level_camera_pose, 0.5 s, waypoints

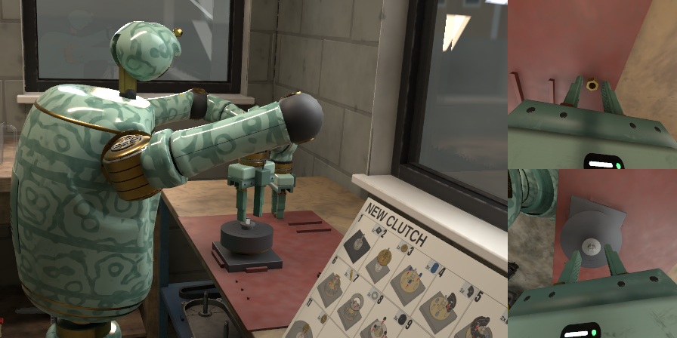R 13 451 1387, 0 100 0, 69 0 73, 44. L 96 549 1713, 0 100 0, -29 0 96, 35. Base. Camera 571, 1 24 97, 100 -5 0
R503613597500600500569500573044 L524637678500600500471500596035 B500500500

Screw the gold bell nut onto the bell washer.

R525610584500600500590500543043 L524637678500600500471500596009
